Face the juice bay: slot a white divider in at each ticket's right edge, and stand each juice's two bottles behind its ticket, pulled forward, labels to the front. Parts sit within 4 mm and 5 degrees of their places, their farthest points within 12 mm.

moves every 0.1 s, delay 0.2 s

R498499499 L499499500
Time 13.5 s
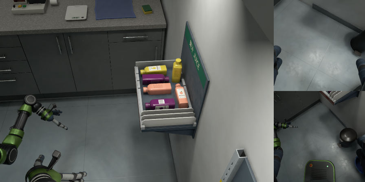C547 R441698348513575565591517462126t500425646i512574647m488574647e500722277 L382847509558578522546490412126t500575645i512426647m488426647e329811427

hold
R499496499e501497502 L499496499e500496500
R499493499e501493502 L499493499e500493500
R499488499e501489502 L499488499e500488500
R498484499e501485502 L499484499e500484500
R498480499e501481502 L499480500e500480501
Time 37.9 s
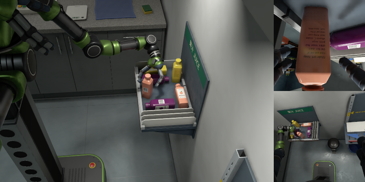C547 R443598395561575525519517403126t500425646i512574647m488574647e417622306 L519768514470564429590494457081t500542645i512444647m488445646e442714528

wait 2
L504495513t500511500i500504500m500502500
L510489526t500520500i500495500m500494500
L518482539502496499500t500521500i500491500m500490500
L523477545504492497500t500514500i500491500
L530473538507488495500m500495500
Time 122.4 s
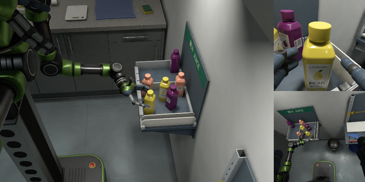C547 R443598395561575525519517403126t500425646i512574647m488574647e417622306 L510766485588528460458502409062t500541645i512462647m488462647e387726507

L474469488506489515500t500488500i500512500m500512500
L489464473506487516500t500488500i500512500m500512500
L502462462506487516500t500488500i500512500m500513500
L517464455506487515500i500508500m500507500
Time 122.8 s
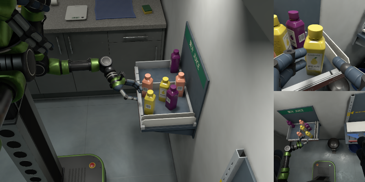C547 R442598395561575525519517403126t500425646i512574647m488574647e417622306 L500758484586541471467503406038t500529645i512473647m488473647e373723507

L529468454505487514500t500493498i500506498m500506498
L542479457503487514500t500497500i500503500m500504500
L551490464502487516500t500495499i500504499m500505499
L557504475501488517500t500487495i500510497m500511497
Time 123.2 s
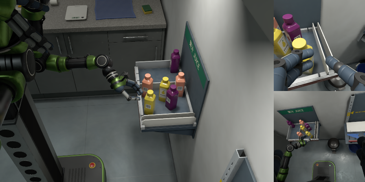C547 R442598395561575525519517403126t500425646i512574647m488574647e417622306 L506747470581558487480505402018t500518645i512483646m488483646e384725513

L559514487500488519500t500498500i500501500m500502500
L557523499499489520500t500492497i500507498m500507498
L553530508498489520500t500506503i500496502m500495502
L544540514498491520500
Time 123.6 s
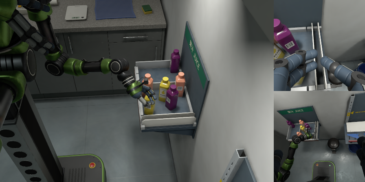C547 R443598395561575525519517403126t500425646i512574647m488574647e417622306 L525749462569573499494504400004t500511643i512488645m488490645e410726506

L535547516497492519500i500496502
L522549513497494515500
L512544508498495511500
L504530504499497506500
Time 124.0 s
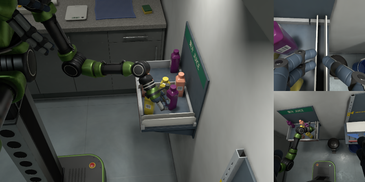C547 R443598395561575525519517403126t500425646i512574647m488574647e417622306 L540765466549587503504501400012t500515645i512486646m488486646e428721502

hold
hold
hold
L499500501
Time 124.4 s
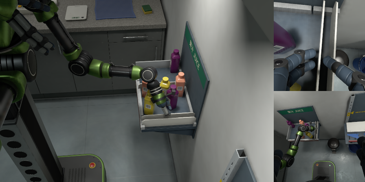C547 R443598395561575525519517403126t500425646i512574647m488574647e417622306 L542773467544590504507501400013t500515645i512486647m488486647e431720502

L499500501
L499504501
L500512500499500500500
L500517500
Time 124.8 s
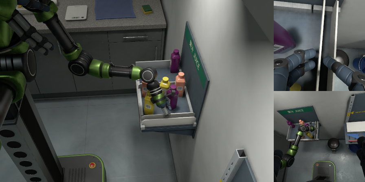C547 R442598395561575525519517403126t500425646i512574647m488574647e417622306 L541773467544590503507500400013t500515645i512486647m488486647e431720502

L499517500
L499511500
L499506501
hold
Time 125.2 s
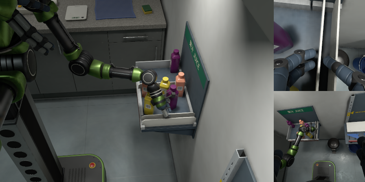C547 R443598395561575525519517403126t500425646i512574647m488574647e417622306 L542779467544590503507500400013t500515645i512486647m488486647e432720502

hold
Lt500501501
hold
Lt500498501i500504500m500504500
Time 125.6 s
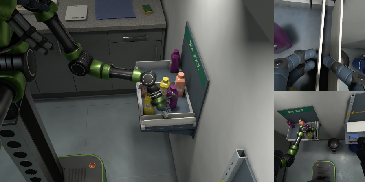C547 R442598395561575525519517403126t500425646i512574647m488574647e417622306 L542779467544590502507499400012t500515645i512486647m488486647e432720502

Lt500496500i500505500m500505500
Lt500496500i500505500m500505500
Lt500495500i500505500m500505500
Lt500496500i500505500m500505500
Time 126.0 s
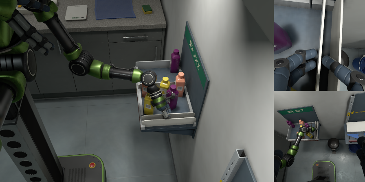C547 R443598395561575525519517403126t500425646i512574647m488574647e417622306 L542780467544590502507499400005t500511645i512489647m488489647e432720502

Lt500501500i500506500m500502500
Lt500489495i500509496m500509496
Lt500477486i500517490m500517490
Lt500468479i500523486m500524486
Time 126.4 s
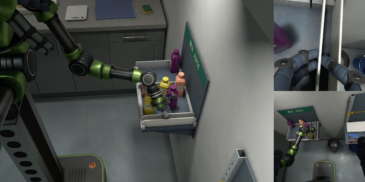C547 R442598395561575525519517403126t500425646i512574647m488574647e417622306 L542780467544590503507500400001t500510646i512493647m488492647e432720502

Lt500470480i500523486
hold
hold
L499491500
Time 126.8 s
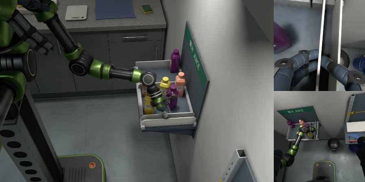C547 R443598395561575525519517403126t500425646i512574647m488574647e417622306 L542780467544590503507500400000t500507644i512493646m488493646e432720502

L498482500
L493468500
L486456500
L479446501
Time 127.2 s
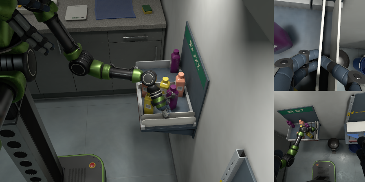C547 R443598395561575525519517403126t500425646i512574647m488574647e417622306 L542777467544590503507500400000t500507644i512493646m488493646e431720502

L474440503501500500500t500473482i500524486
L472436506
L473435510502500501500
L477436518
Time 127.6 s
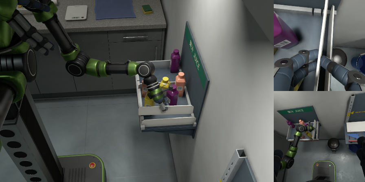C547 R442598395561575525519517403126t500425646i512574647m488574647e417622306 L534756467544590503507500400000t500507644i512493646m488493646e426722503

L482439527502500501500
L486448540503500500500
L488459552503500500500
L486472561503499500500
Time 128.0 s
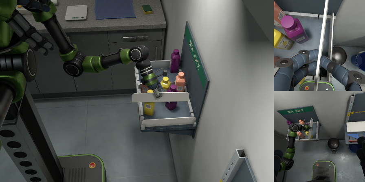C547 R442598395561575525519517403126t500425646i512574647m488574647e417622306 L528738472544590504507502400000t500507644i512493646m488493646e425722504

L483482566503499501500
L479492567503499501500
L477499567
L477507567502499500500
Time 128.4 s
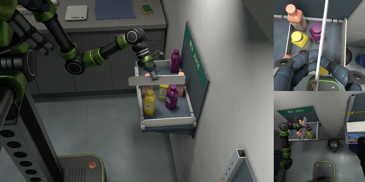C547 R443598395561575525519517403126t500425646i512574647m488574647e417622306 L524729492544590508507505400000t500507644i512493646m488493646e424723509

L480514566502499500500
L488522563502499500500
L497531560502498500500
L510539554
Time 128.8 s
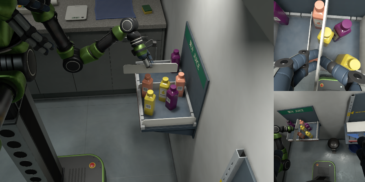C547 R442598395561575525519517403126t500425646i512574647m488574647e417622306 L517732514543590510508507401000t500507644i512493646m488493646e418724513

L520545547
L528548539501499500500
L532550532501499500500
L534553525
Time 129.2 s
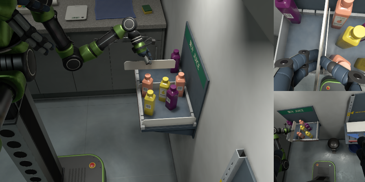C547 R442598395561575525519517403126t500425646i512574647m488574647e417622306 L521745531543590511509508401000t500507644i512493646m488493646e420724517

L533553521501499500500t500473484i500525486
L526549514
L517541509500499500500
L508527504
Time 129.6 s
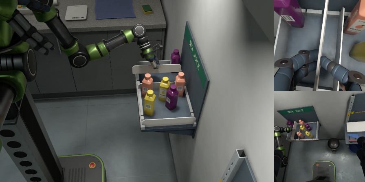C547 R443598395561575525519517403126t500425646i512574647m488574647e417622306 L533764540542590512510509401000t500507644i512493646m488493646e427721520

hold
L500504500
hold
hold
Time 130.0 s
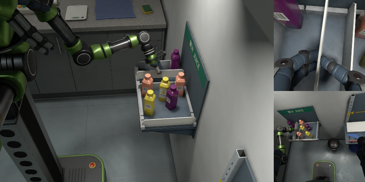C547 R443598395561575525519517403126t500425646i512574647m488574647e417622306 L536771541542590512511509401000t500507644i512493646m488493646e429721521

hold
hold
L501503502501499500500
L503507502
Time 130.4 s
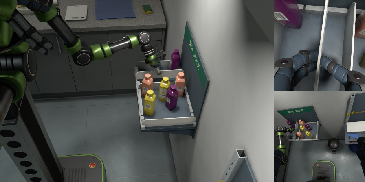C547 R442598395561575525519517403126t500425646i512574647m488574647e417622306 L536772541542590512511509401000t500507644i512493646m488493646e429721521

L503509502
L502510501
L500510501
L499509501
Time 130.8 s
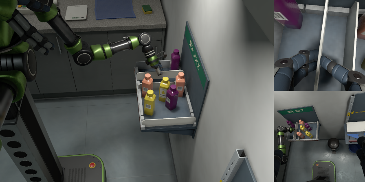C547 R443598395561575525519517403126t500425646i512574647m488574647e417622306 L537774541542590514512510401000t500507644i512493646m488493646e430720521

hold
hold
L499502501
hold
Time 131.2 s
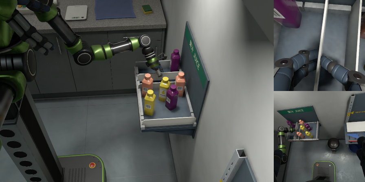C547 R442598395561575525519517403126t500425646i512574647m488574647e417622306 L537776541542590514512510401000t500507644i512493646m488493646e430720521

hold
L499505501
L499509501
L499512501
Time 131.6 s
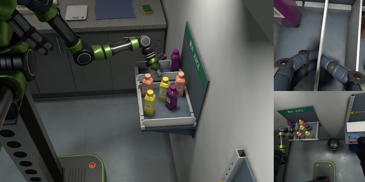C547 R442598395561575525519517403126t500425646i512574647m488574647e417622306 L537777541542590514512510401000t500507644i512493646m488493646e430720521

L499513501
L499513501t500474484i500525485m500524486
L499511501
L499509501
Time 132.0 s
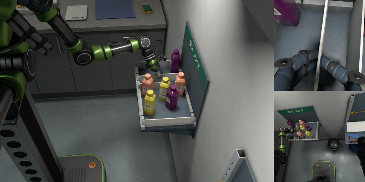C547 R442598395561575525519517403126t500425646i512574647m488574647e417622306 L537780541543589514512510401000t500507644i512493646m488493646e431720521

hold
hold
hold
hold
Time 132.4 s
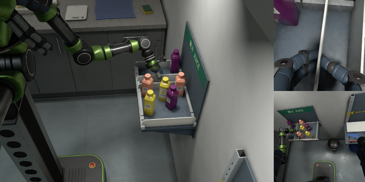C547 R442598395561575525519517403126t500425646i512574647m488574647e417622306 L537780541543589514512510401000t500507644i512493646m488493646e431720521

Lt500486493i500513493m500513494
Lt500500501i500501500m500501500
Lt500502500i500499500m500499500
Lt500503500i500498500m500498500
Lt500503499i500497499m500497499
Lt500505500i500494500m500494500
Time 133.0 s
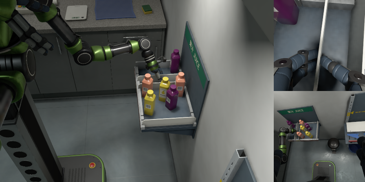C547 R442598395561575525519517403126t500425646i512574647m488574647e417622306 L537782541542590514512510401002t500510644i512491646m488491646e431720521

Lt500507501
Lt500505502
hold
Li500499500m500499500
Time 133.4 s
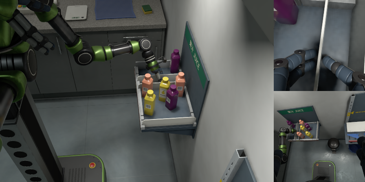C547 R442598395561575525519517403126t500425646i512574647m488574647e417622306 L537782541542590514512510401014t500516645i512485646m488485646e431720521

hold
hold
hold
hold
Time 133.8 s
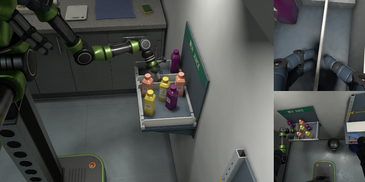C547 R443598395561575525519517403126t500425646i512574647m488574647e417622306 L537782541542590514512510401015t500517646i512485646m488485646e431720521

L499485501t500499499m500499500
L499470500t500496499i500502500m500502500
L498453496t500499500i500501500m500501500
L496444490t500496499i500502499m500503499
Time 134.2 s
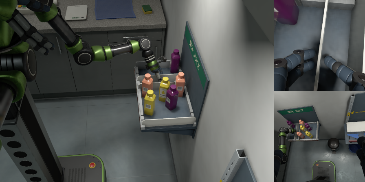C547 R442598395561575525519517403126t500425646i512574647m488574647e417622306 L537779541542590514512510401014t500516645i512485646m488484646e431720521

L495441481499500501500t500501500i500500501m500500501
L493443472
L492448462498500501500t500502501i500499501m500499501
L491453456
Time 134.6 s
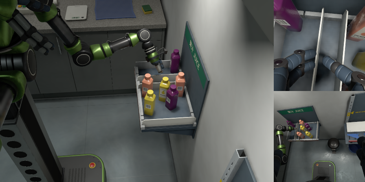C547 R443598395561575525519517403126t500425646i512574647m488574647e417622306 L536758534542590513512509401013t500515645i512485647m488485647e429721519

L492459450
L494465446499500500500
L497473442498500500500
L500481440
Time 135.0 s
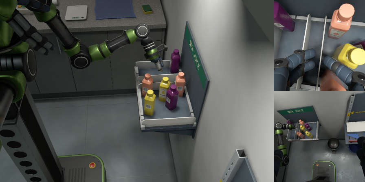C547 R442598395561575525519517403126t500425646i512574647m488574647e417622306 L534746520541590512512508401013t500516646i512485647m488485647e428722515

L504491438498501500500
L508499437
L511508438498501500500
L512514439498501499500
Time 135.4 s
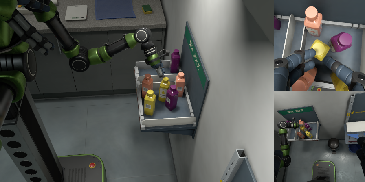C547 R442598395561575525519517403126t500425646i512574647m488574647e417622306 L535741499541590511511507401013t500516646i512485647m488485647e429721510

L512520440498501499500
L510524441497502498500
L509529444
L507534448497502498500
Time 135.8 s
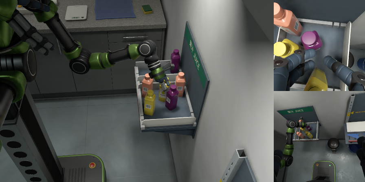C547 R443598395561575525519517403126t500425646i512574647m488574647e417622306 L539747479542590509510505401013t500516646i512485647m488485647e432720504

L506542456497502498500
L504549465497502499500
L502551477497502499500
L500546488
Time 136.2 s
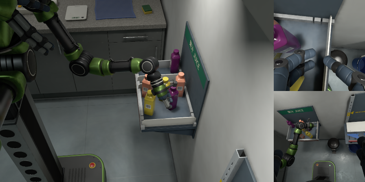C547 R442598395561575525519517403126t500425646i512574647m488574647e417622306 L542760463543590506509502400013t500516646i512485647m488485647e433719500

L499531496
L498516500
hold
hold
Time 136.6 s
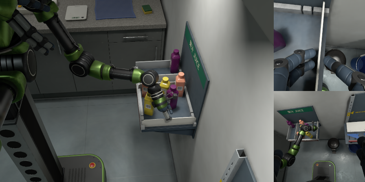C547 R443598395561575525519517403126t500425646i512574647m488574647e417622306 L542773459544590504507500400013t500516646i512485647m488485647e433719499

hold
hold
L499508501
L499516501
L499519501500501500500
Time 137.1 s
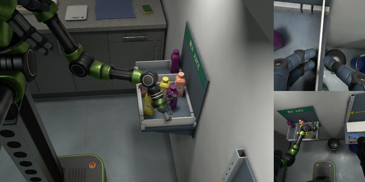C547 R442598395561575525519517403126t500425646i512574647m488574647e417622306 L542774459544590503507500400013t500516646i512485647m488485647e433719499

L499515500
hold
L499503501
hold
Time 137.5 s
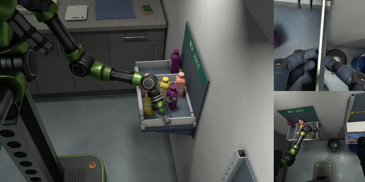C547 R443598395561575525519517403126t500425646i512574647m488574647e417622306 L542779459544590503506500400013t500516646i512485647m488485647e434719499

hold
Lt500495500i500505500m500505500
Li500506500m500506500
Lt500494500i500506500
Lt500494500i500506500m500506500
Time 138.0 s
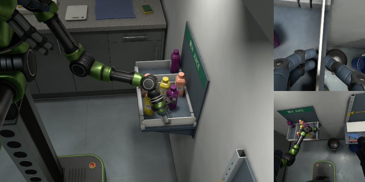C547 R442598395561575525519517403126t500425646i512574647m488574647e417622306 L542779459544590503506500400007t500513646i512488647m488488647e434719499

Lt500494500i500506500m500506500
Lt500494497i500506497m500505497
L499500501t500482489i500515492m500514492
Lt500472480i500523486m500522486
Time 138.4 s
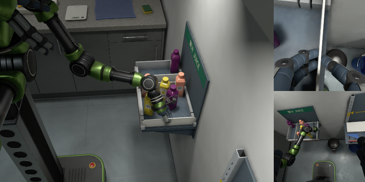C547 R442598395561575525519517403126t500425646i512574647m488574647e417622306 L542779459544590503506500400000t500509647i512492648m488492648e434719499

Lt500470479i500524485m500524486
Lt500471481i500525486
Lt500472482
L499495500
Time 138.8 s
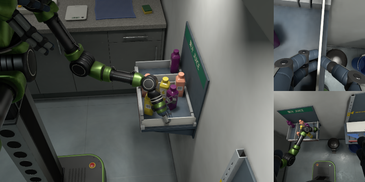C547 R443598395561575525519517403126t500425646i512574647m488574647e417622306 L542780459544590503507500400000t500507644i512493646m488493646e434719499

L499488500
L496477500
L491465500
L483453500
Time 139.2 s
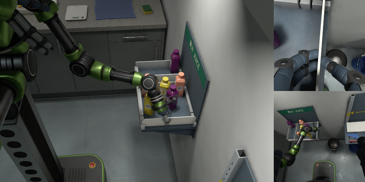C547 R443598395561575525519517403126t500425646i512574647m488574647e417622306 L542775459544590503507500400000t500507644i512493646m488493646e434719499

L476445502500499500500
L471441505
L469439508501498501500
L470440515501498501500
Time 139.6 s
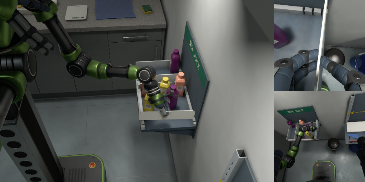C547 R442598395561575525519517403126t500425646i512574647m488574647e417622306 L535757459544590503507500400000t500507644i512493646m488493646e428721500

L472443524501497501500
L476449535
L480457546501497501500
L484465555
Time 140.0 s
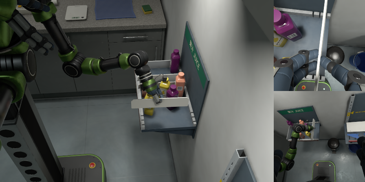C547 R442598395561575525519517403126t500425646i512574647m488574647e417622306 L527741466543590505510501400000t500507644i512493646m488493646e424723502

L488472561501498501500
L492479565502499501500
L496485568502499501500
L500492569502499501500
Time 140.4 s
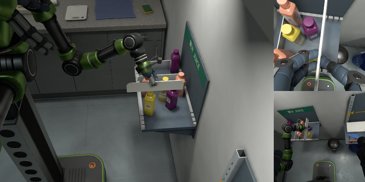C547 R442598395561575525519517403126t500425646i512574647m488574647e417622306 L523731484543590507512502401000t500507644i512493646m488493646e422723507

L503498569502499500500
L506503568502499500500
L508507568
L509510567502500500500
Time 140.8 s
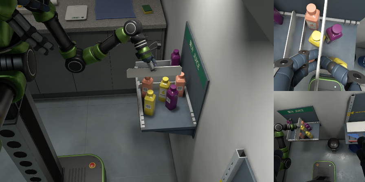C547 R443598395561575525519517403126t500425646i512574647m488574647e417622306 L524730509542590509512504401000t500507644i512493646m488493646e424723512

L511513566502500500500
L512516565502500500500
L513517565
L513519564502500499500
